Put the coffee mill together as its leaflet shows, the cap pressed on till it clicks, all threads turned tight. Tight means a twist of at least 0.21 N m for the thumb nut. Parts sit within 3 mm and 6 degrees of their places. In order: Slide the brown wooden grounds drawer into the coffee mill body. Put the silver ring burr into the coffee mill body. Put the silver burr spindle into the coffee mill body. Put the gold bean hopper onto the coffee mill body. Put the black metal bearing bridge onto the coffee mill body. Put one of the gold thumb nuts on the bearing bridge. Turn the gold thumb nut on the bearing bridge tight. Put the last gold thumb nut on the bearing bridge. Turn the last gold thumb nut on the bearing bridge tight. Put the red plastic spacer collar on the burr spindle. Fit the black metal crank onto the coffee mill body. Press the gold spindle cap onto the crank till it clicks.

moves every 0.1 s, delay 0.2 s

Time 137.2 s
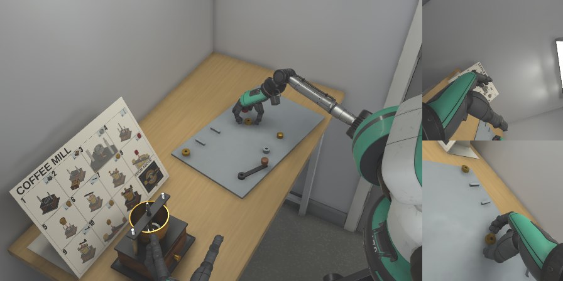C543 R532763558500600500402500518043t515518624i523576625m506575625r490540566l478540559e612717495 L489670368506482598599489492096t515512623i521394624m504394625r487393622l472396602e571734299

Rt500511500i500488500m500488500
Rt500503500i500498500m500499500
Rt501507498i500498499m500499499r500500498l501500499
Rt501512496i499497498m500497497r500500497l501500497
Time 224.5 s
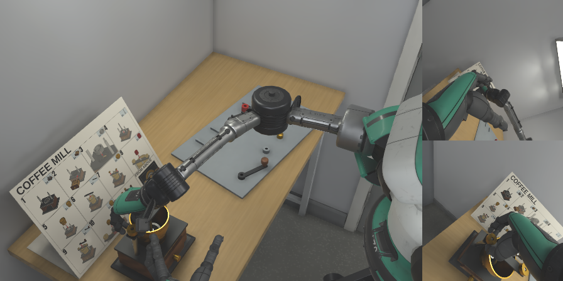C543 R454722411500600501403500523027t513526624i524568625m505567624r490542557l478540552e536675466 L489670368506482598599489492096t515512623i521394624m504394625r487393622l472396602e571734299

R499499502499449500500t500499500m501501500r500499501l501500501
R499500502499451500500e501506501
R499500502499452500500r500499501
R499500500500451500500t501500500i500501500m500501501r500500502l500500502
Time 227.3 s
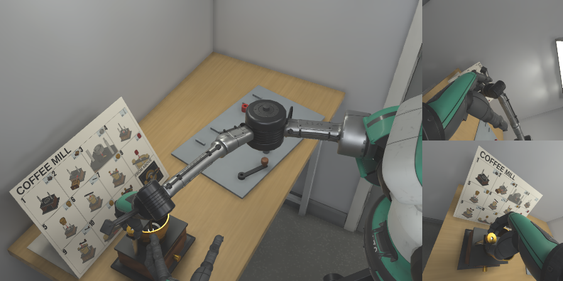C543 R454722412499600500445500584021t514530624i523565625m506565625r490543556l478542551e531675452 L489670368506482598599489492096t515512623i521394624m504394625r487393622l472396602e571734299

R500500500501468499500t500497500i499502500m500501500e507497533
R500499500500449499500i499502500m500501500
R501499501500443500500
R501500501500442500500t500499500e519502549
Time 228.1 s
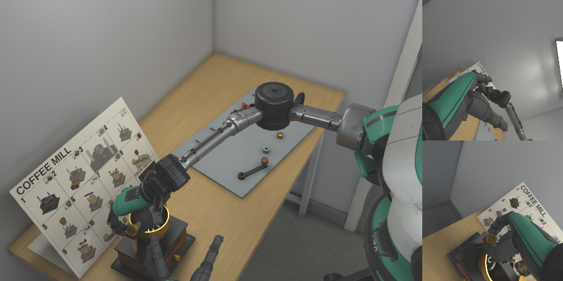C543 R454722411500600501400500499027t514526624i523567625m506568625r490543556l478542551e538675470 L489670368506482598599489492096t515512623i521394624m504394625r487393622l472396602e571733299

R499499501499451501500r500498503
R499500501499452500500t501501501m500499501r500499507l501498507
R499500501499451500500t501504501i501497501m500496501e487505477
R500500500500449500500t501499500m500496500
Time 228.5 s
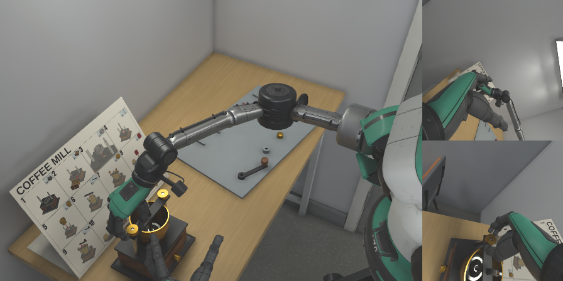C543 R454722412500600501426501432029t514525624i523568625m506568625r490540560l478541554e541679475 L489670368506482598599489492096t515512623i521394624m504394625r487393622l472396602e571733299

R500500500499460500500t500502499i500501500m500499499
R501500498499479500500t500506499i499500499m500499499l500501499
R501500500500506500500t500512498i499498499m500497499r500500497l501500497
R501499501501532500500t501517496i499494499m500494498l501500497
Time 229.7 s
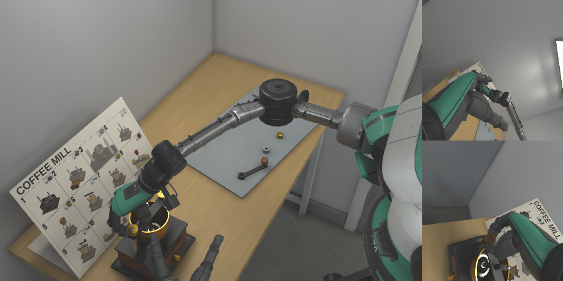C543 R454723412500600500402500481020t513529624i524565625m506563625r490540559l479539553e541676476 L489670368506482598599489492096t515512623i521394624m504394625r487393622l472396602e571734299

R499499497500558501500t504506499i499499500m500499499l500501499
R499500497501558500500t504505499r499501500l500501500e481497446
R499500497501558500500t504504500i500499500l500500501
R500500498501543500500t500502500m500498500r500500501
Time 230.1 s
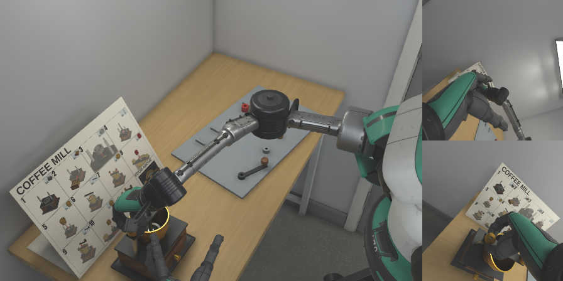C543 R454722412500600499419500558022t514528624i523565625m506564625r490541557l479541552e535676463 L489670368506482598599489492096t515512623i521394624m504394625r487393622l472396602e571734299

R501500499501522500500t498500500i500500499m500499500r501500500l500499500
Rt498498500i500501500m500499500
Rt499498499i500502500m500500499r500500499
Rt499497499i500503500m500501499
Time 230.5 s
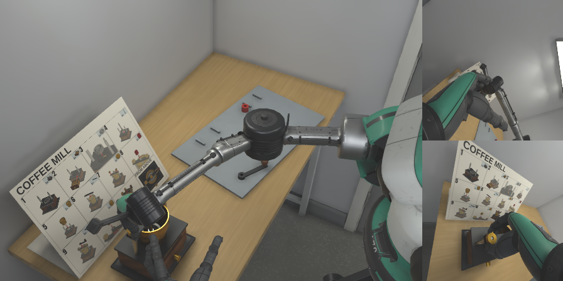C543 R453722411500600500456500590024t514528625i524566625m507567626r490541558l478540552e530675445 L488670368506482598599489492096t515512623i521394624m504394625r487393622l472396602e571734299

Rt500497500i500503500
Rm500501500
R500499500500484500500i500499500
R499499500500461500500e508497543
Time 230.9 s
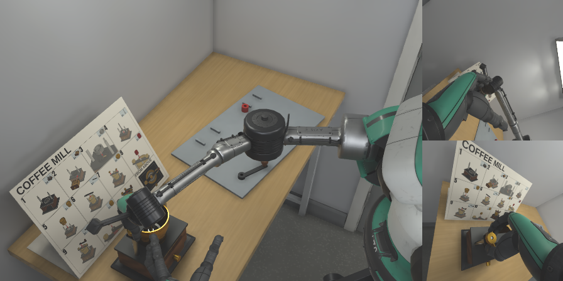C543 R454722411500600500456500590029t513524624i524569625m507568625r490541557l478540552e530675444 L489670368506482598599489492096t515512623i521394624m504394625r487393622l472396602e571734299

R500499501500447500500i500499500
R501499501500443500500
R501499501500442501500t501500500i500501500m500501500r500499504l500500502e520502548
R500499500499442501500l501500503
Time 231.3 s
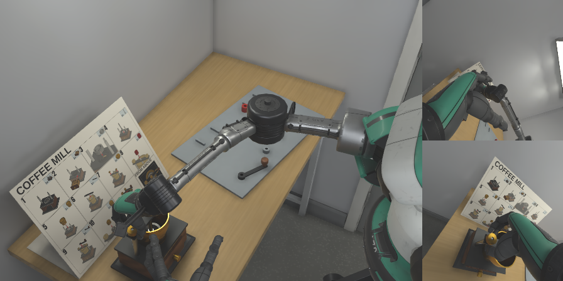C543 R454722411500600501416500554030t513524624i524568625m507568625r490541557l478540552e533675458 L489670368506482598599489492096t515512623i521394624m504394625r487393622l472396602e571734299

R500499500499444500500t501500500
R500499501499447500500r500501504l501499505
R499498502499450501500t501500500r500500504
R499499501499451500500r499501503
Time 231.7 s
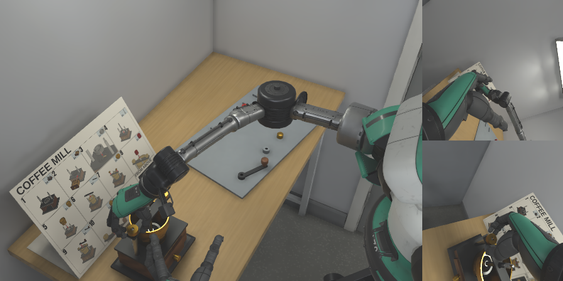C543 R454723411501600501401501485031t514524625i524569625m507569625r490540561l479540555e540676474 L489670368506482598599489492096t515512623i521394624m504394625r487393622l472396602e571733299

R499500500499451500500t501504500i500499500m500498500r500499503l500500502
R499500500499450500500t500505500i500496500m500495500
R500501500500450500500t500505500
R500500499499464500500t500501499i500501500m499500500
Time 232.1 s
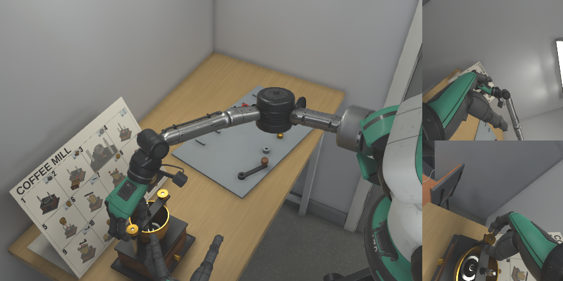C543 R454722412500600501442501418028t515525625i524568625m507568625r490540566l479539559e540680473 L489670368506482598599489492096t515512623i521394624m504394625r487393622l472396602e571733299

R501500498499484500500t500506498i500500499m500499499r500500499l500500499
R500499500500512500500t501513496i499497499m500497498r500500497l501500497e505497514
R499499501501536500500t501520494i499493498m500493497
R500498500500548500500t501520495i499494499r500500497l501501497
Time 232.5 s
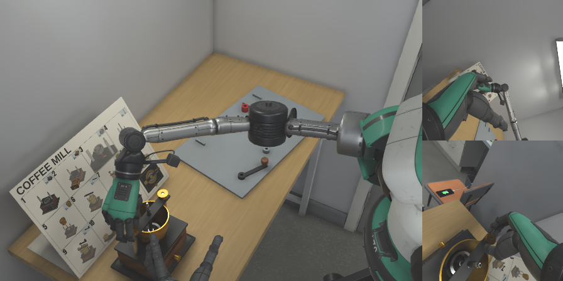C543 R454723412500600500478500402025t516526624i524567624m506565625r490540566l479539559e534681461 L488670368506482598599489492096t515512623i521394624m504394625r487393622l472396602e571733299

R501498498499549501500t502518495i499493498m500494498r500500497l501500497
R500499498499549501500t502518495i499492498
R500499498500549500500t503517495i499493498r500500497l500500498
R500499498500550500500t503516495r500500497l500500498
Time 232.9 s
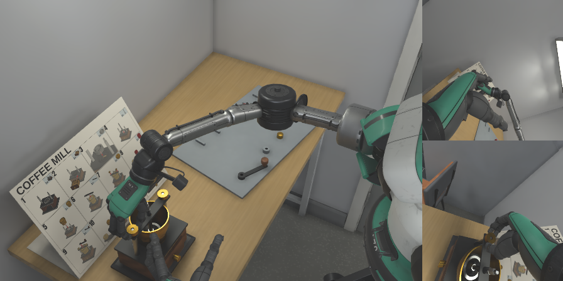C543 R454723412500600501423500436020t514529624i523565624m506564624r491540562l480539555e540679474 L489670368506482598599489492096t515512623i521394624m504394625r487393622l472396602e571733299

R499499497500553500500t504515496i499495499l500500498
R499499498500556500500m499495498r499501498l500501498
R499499498501558500500t505514496r499501498
R499499498501559500500t505513496i499496499m500496499e480496453
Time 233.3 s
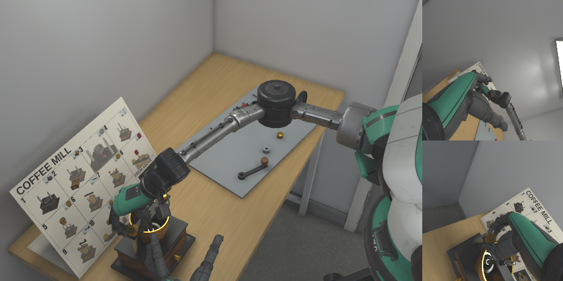C543 R454723412500600500400500504020t513529624i523565624m506564624r491540559l479539553e540676473 L489670368506482598599489492096t515512623i521394624m504394625r487393622l472396602e571733299

R499499498501559500500r500501499l500501499
R499499499501556499500t504510497i500497499m500497499
R500499499501538499500t501504500i500499500m500499500
Rt500499500i500501500m499500500r500499500l500499501
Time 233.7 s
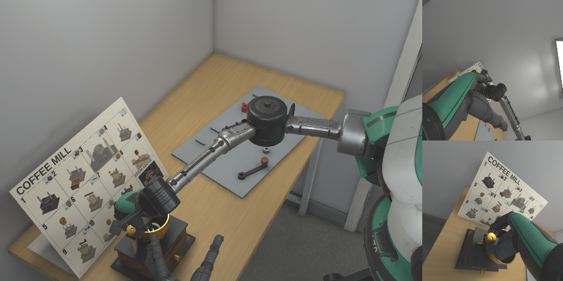C543 R454722412499600499436500577021t514529624i523565625m506564624r490541557l479541551e532675456 L489670368506482598599489492096t515512623i521394624m504394625r487393622l472396602e571734299

R500500500501486500500i500501500m500500499e502497513
R500500500501463500500t500498500i500502500m500501499
R501499501500451500500t500498500i500502500m500501499
R501499501500448499500t500498500i500501500e515500548
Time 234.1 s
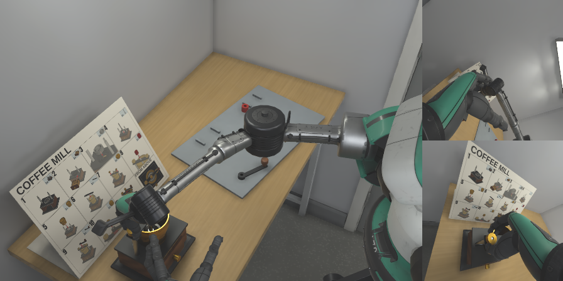C543 R453722411499600500441499581024t514528624i523566625m505567624r490540557l478540552e530675448 L488670368506482598599489492096t515512623i521394624m504394625r487393622l472396602e571734299

R500499501500447500500i500499500
R500500500500447500500t501498500i500500501m500501501r500500502l501500502
R500499501500448500500i500501500m501501501r500501505l501499504e516504529
R500499501500448500500m501501501l500499503
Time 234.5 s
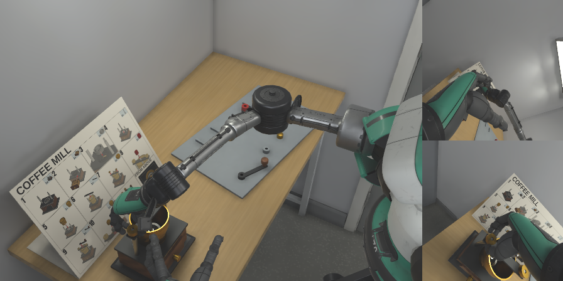C543 R454722411500600501402500520027t514525624i523567625m505567624r490540557l478540552e536675467 L489670368506482598599489492096t515512623i521394624m504394625r487393622l472396602e571734299

R499498502499449500500i500501500m501501500r500499503
R499500501499452500500i500501500m500501500r500500502l500500502
R499500501499466501500r500500502
R500500500499484501500r500500502
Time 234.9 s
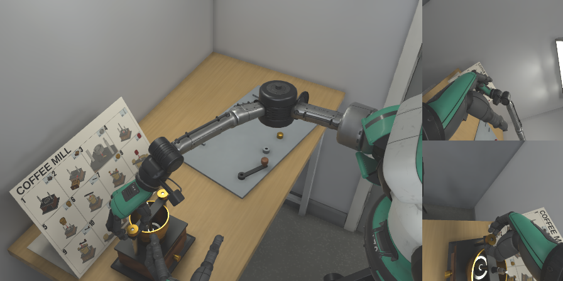C543 R454722411500600501414501449030t514524624i523569625m506569625r490540562l478539556e541677475 L489670368506482598599489492096t515512623i521394624m504394625r487393622l472396602e571733299

Rr500500502l500500502
Rr500500502
hold
Rl501500501
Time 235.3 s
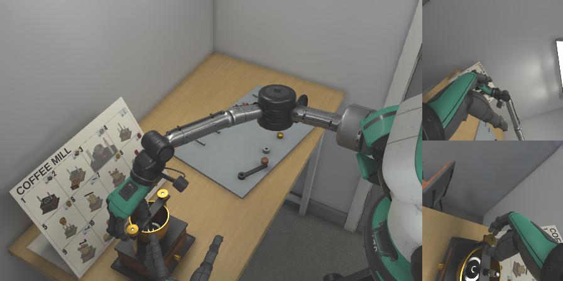C543 R454722411499600500428500431030t515524624i523569625m506569625r490540565l478539558e541680475 L489670368506482598599489492096t515512623i521394624m504394625r487393622l472396602e571733299

hold
R500501501500500499500
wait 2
R501499501500507500500
R501499501500512500500t500502500i500499500m500498500
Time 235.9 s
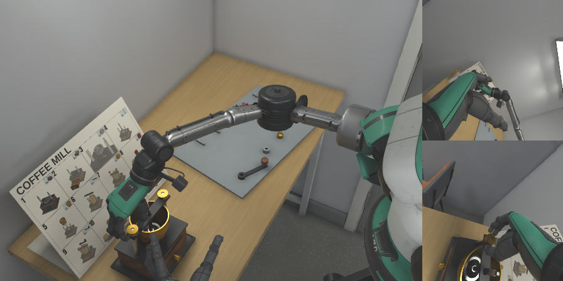C543 R454723412500600500427500431030t515524624i523569625m506569625r490540566l479539559e541680474 L489670368506482598599489492096t515512623i521394624m504394625r487393622l472396602e571733299

R501499501500510501500t500508500i500493500m500493500
Rt500511500i500489500m500489500
Rt500503500i500497500m500498500
Rt501512496i499497498m500497497r500500499l500500499
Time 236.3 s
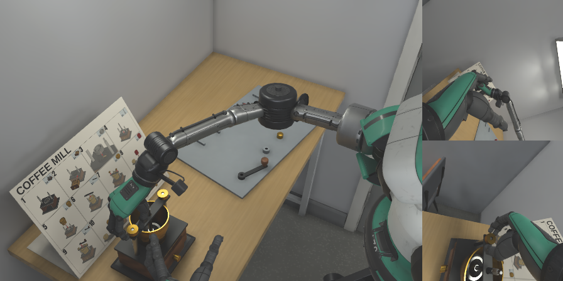C543 R454722412500600500420500440026t515526624i523567625m506567625r490540566l479539559e541679476 L489670368506482598599489492096t515512623i521394624m504394625r487393622l472396602e571733299

Rt503525490i498491496m500491495r500500497l500500498
R500500500t504533485i498486494m499486493l501500497
Rt504531487r500500497
R499499499500501500500t503531487i498483495m499484494r500500497l501500497e499496500
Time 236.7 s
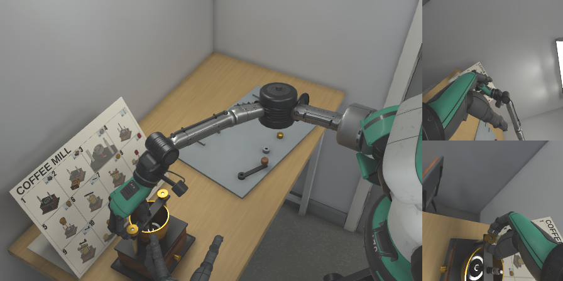C543 R454723412499600500420500441020t515530624i523565625m506564624r490540565l479539558e542679476 L489670368506482598599489492096t515512623i521394624m504394625r487393622l472396602e571733299

R499499499500506500500m500485494e500494501
R499499499500512500500r500500497l500500498
R499499500500515500500t504532486r500500497l500500498
R499499500499516500500
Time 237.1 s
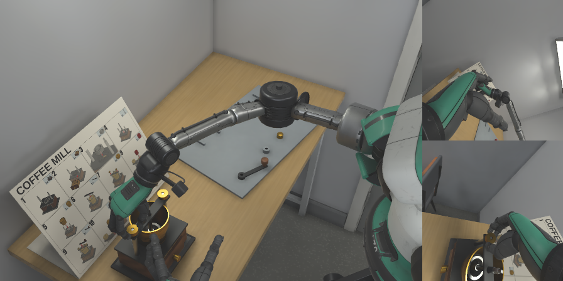C543 R454723412500600500418500443019t515530624i524564625m505563624r491540561l480539555e542678476 L489670368506482598599489492096t515512623i521394624m504394625r487393622l472396602e571734299

R499499500500517500500
R499499500500517500500i497485494r499501498l500501499
R499499499500516500500
R500499499500516500500
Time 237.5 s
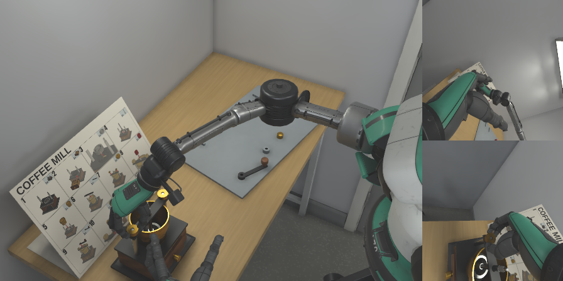C543 R454723412500600500407500463019t514530624i525564625m506563624r491540558l479539553e542677476 L489670368506482598599489492096t515512623i521394624m504394625r487393622l472396602e571733299

R500499500500516500500r500501499l500501499
R499499500500516500500
R499499500500516500500
R499499500500516500500t506533486r500502499l500501499e495495492
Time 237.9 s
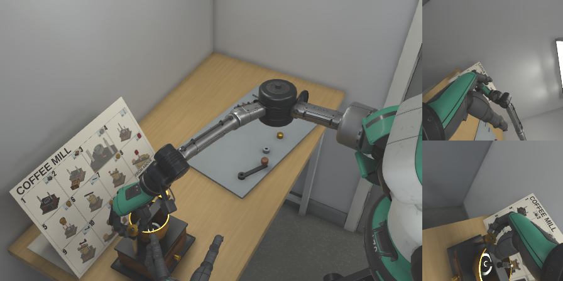C543 R454723412500600500401500485019t514530624i524563625m506563624r490541557l479540552e541676475 L489670368506482598599489492096t515512623i521394624m504394625r487393622l472396602e571733299

R499499500500516500500
R500499500501516500500
R500499500501516500500
R499500500500517500500
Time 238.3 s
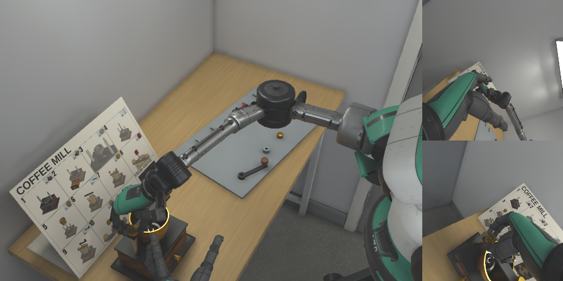C543 R454723412500600500400500508019t514530624i524563625m506563624r490543556l478542551e539675472 L489670368506482598599489492096t515512623i521394624m504394625r487393622l472396602e571733299

R499499500500517500500
R500499500500516500500
R500500500500516500500
R500500500500516500500
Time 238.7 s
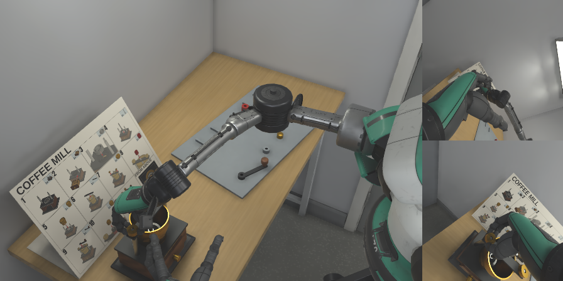C543 R454722412500600500405500531019t514530624i524564625m506563624r490543556l478542551e536675468 L489670368506482598599489492096t515512623i521394624m504394625r487393622l472396602e571733299

R500500500500516500500e494496486
R500500500500516499500
R500500500500516499500
R500500500500516500500
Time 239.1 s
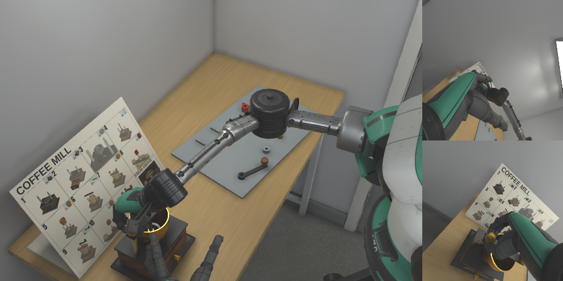C543 R454723412499600500415499552019t514530624i524564625m506563624r490543556l478542551e534674462 L489670368506482598599489492096t515512623i521394624m504394625r487393622l472396602e571733299

R500500500500516500500
R500500500501515500500
R500500500501509500500
R500500500500503500500
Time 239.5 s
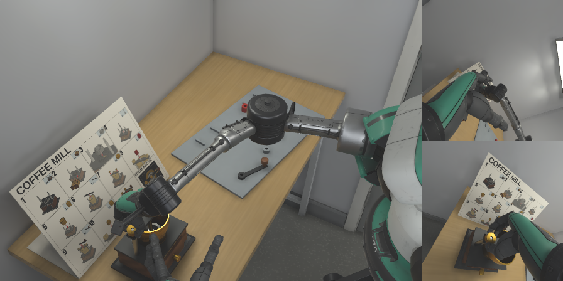C543 R454722412500600500429500570019t514530624i524564625m506563624r490543556l478542551e532674456 L489670368506482598599489492096t515512623i521394624m504394625r487393622l472396602e571734299

hold
hold
Rt503517494i498492497m500493497
Rt499500500i500499500m500499500
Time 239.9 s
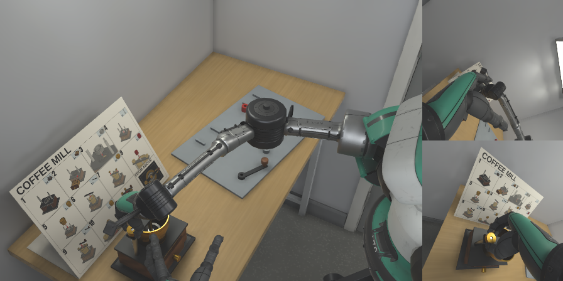C543 R454722412500600500435500576019t514530624i524564625m506563624r490543556l478542551e532675454 L489670368506482598599489492096t515512623i521394624m504394625r487393622l472396602e571734299

Rt500499500i500501500m500501500
Rt500499500i500501500m500501500
Rt500499500i500502500m500502500
Rt500498500i500503500m500503500
Rt501494500i500506500m500506500r500499504l500499503
Rt501496500i499504500m500504500
Ri499502500r500498507l501498506
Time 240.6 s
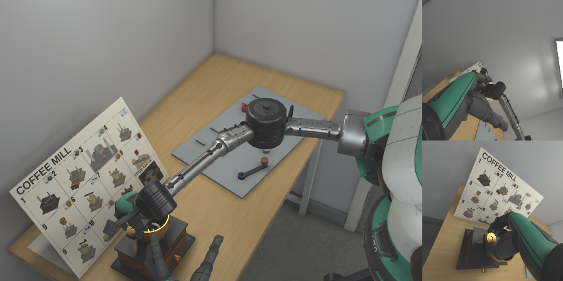C543 R454723412500600500435500576025t514527624i525567625m506566625r490543556l478542551e532675454 L489670368506482598599489492096t515512623i521394624m504394625r487393622l472396602e571734299

Rl501499503
R500499500500488500500r499501503l500500502
R500499500500467500500r500500502l500500502
R500499501500451500500r500500502e516499544
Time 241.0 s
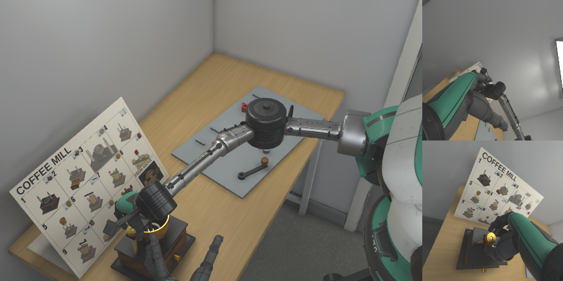C543 R454723412500600500435500576033t515523624i524571625m506570625r490541563l479540556e532675454 L489670368506482598599489492096t515512623i521394624m504394625r487393622l472396602e571734299

R500499502500444500500
R500498501500444501500r500499501l500500502
R501500500499445501500r500499501e515505529
R500500500499447500500
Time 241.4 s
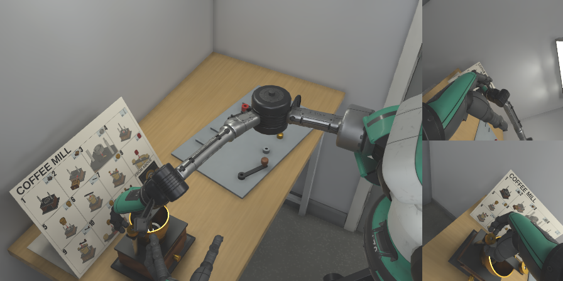C543 R454722412501600501403500526033t515523624i524571625m506570625r490541565l478540558e537675468 L489670368506482598599489492096t515512623i521394624m504394625r487393622l472396602e571733299

R499499501499449500500
R499498500499454501500l501499500
R500499500498472501500
hold
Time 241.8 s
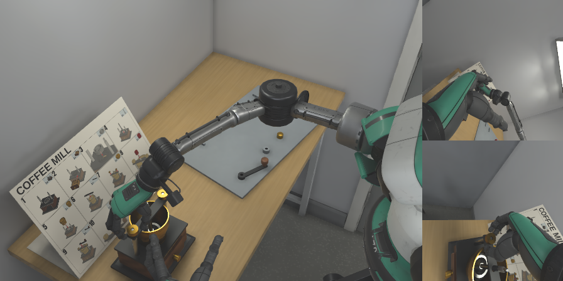C543 R454723412501600501412501452033t515523624i524571625m506570625r490540566l478540559e541677476 L489670368506482598599489492096t515512623i521394624m504394625r487393622l472396602e571734299

R501500500499498500500
hold
R500499500500500500500
R500499500500502500500t500501500i500499500m501499500
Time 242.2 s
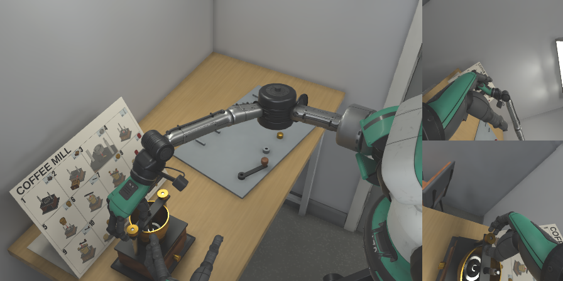C543 R454723412500600500427500431033t515523624i524571625m506570625r490540566l479539559e541679475 L489670368506482598599489492096t515512623i521394624m504394625r487393622l472396602e571734299

R500499499501509500500t501505499
R500499499501518499500t500501500
R500499499500531499500t501505499i500499500m500498500e501488502
R500499499500537500500t501510498i500496499m499496499r500500497l500500498
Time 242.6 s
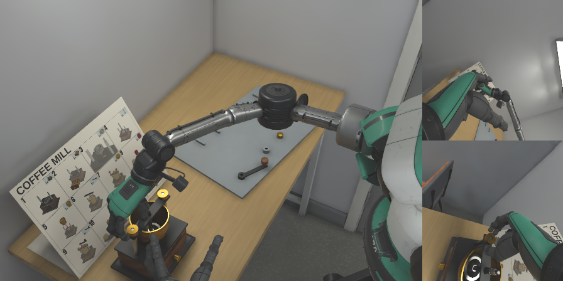C543 R454722412500600500424500435031t515524624i524570625m506570625r490540566l479539559e541679476 L489670368506482598599489492096t515512623i521394624m504394625r487393622l472396602e571734299

R500498499500525501500t500501500i500500501m499500500r500501500l500501500
Rt500497501i500501501m500502501r500500501l500500501
Rt500495501
R500500500500500500500t500498501i500497500m500498501
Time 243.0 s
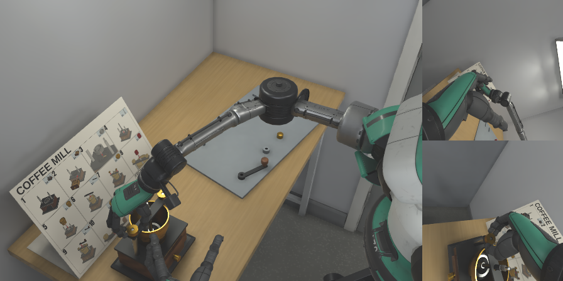C543 R454722412500600500404500471025t515528623i524567625m506567624r490540564l479539558e541675476 L489670368506482598599489492096t515512623i521394624m504394625r487393622l472396602e571733299

Ri500491500m500491500
Rt500503500i500498500m500499500
Rt501514497i499495498m500495498r500501498l500501498
Rt502526492i498490496m500491495r500500497l501500497
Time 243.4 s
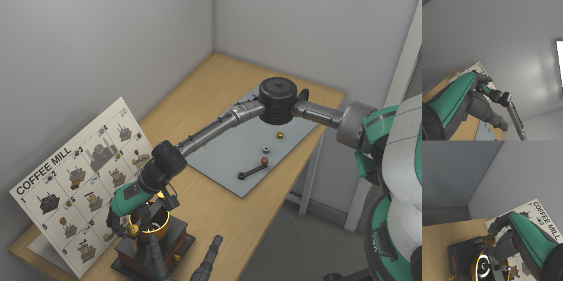C543 R454722412500600500404500472027t515524625i524566626m506566626r490540566l479539560e541675476 L488670368506482598599489492096t515512623i521394624m504394625r487393622l472396602e571733299

Rt504534486i498484494m499485493r500500497l501500497
Rt504533486i498484494m499485493r500500497l501500497
Ri498484494r500500497
R499499500500502500500t503532486r500500497l500500498
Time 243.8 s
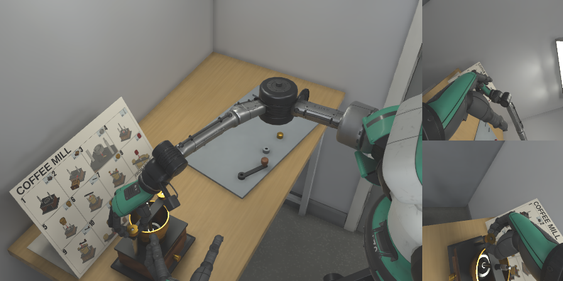C543 R454722412500600500404500472020t515529624i523564625m506564624r490540564l479539557e541675476 L489670368506482598599489492096t515512623i521394624m504394625r487393622l472396602e571733299

R499499500500507500500r500500497l500500498
R499499499500512500500l500500498
R499499499500515500500r500501497l500501498
R499499500500517500500
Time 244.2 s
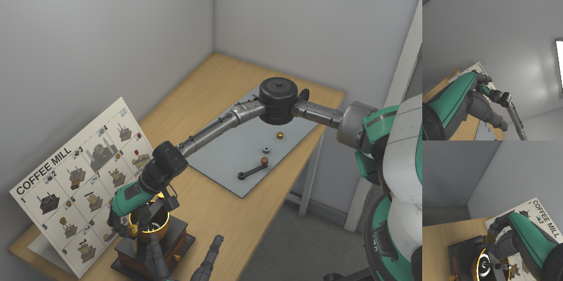C543 R454722412500600500403500476019t515530624i524563625m505564624r491540560l479539555e541675475 L489670368506482598599489492096t515512623i521394624m504394625r487393622l472396602e571733299

R499499500500517500500
R499499500501516500500r499501499l500501499
R499499500501516500500
R499499500500517500500
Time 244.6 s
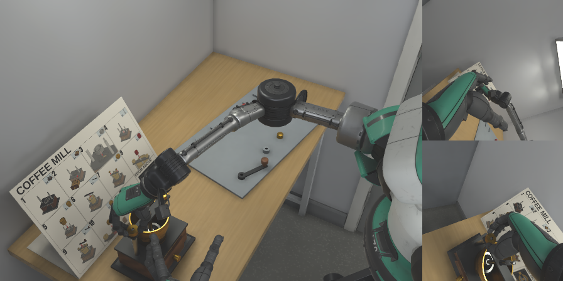C543 R454722412500600500400500498019t513530624i524563624m505564624r491541557l479540553e539675473 L489670368506482598599489492096t515512623i521394624m504394625r487393622l472396602e571733299

R500499500500517500500t507532486r500501499l500501499e495495490
R500499500500516500500
R500500501500516500500
R500500501500516500500
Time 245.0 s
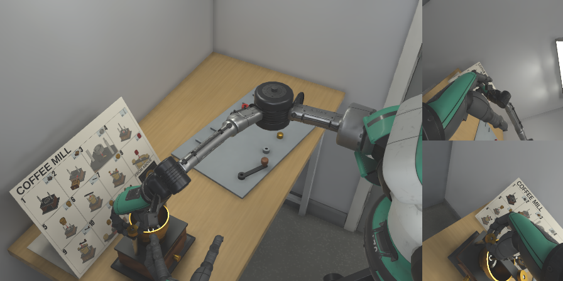C543 R454722412500600500402500521018t512530624i524563624m505564624r490542557l478541552e537674469 L489670368506482598599489492096t515512623i521394624m504394625r487393622l472396602e571733299

R500500500500517500500
R500500500501517500500
R500500501501516500500t510532486m500484493r500501500
R500500501500516499500
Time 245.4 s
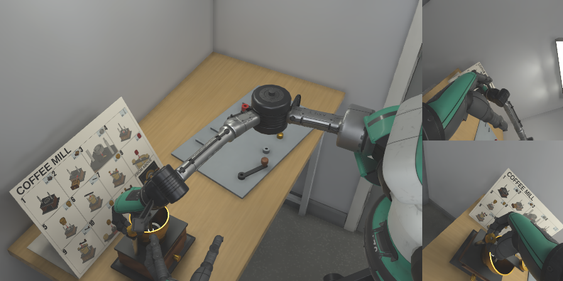C543 R454722411500600500410500543018t512531623i524563624m505565624r490542556l478542551e535673464 L489670368506482598599489492096t515512623i521394624m504394625r487393622l472396602e571733299

R500500501500516499500
R501500501500516500500
R501500501500516500500e495497485
R501500500500515500500t512532486i496484494
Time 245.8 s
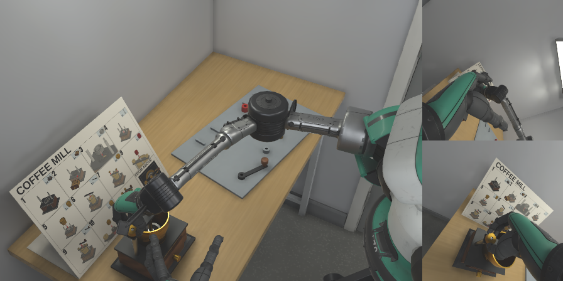C543 R454722412500600500422500562018t511531623i525562624m506565624r490543556l478542551e533674458 L489670368506482598599489492096t515512623i521394624m504394625r487393622l472396602e571733299

R501500500500510500500
hold
R501500501500497500500
Rt514532486
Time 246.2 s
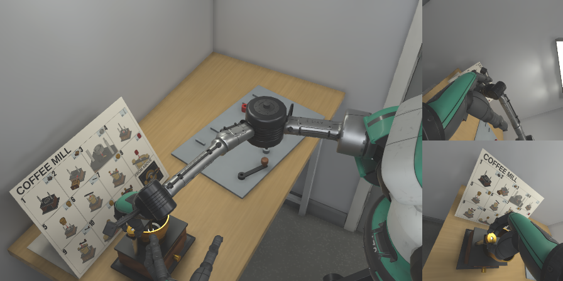C543 R454722411500600500435500576018t510531623i524562624m506565625r490543556l478542551e531673453 L488670368506482598599489492096t515512623i521394624m504394625r487393622l472396602e571734299

hold
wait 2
Rt508517495i498491498m500491497
Rt499500500i500499500m500499500
Rt500499500i500501500m500501500
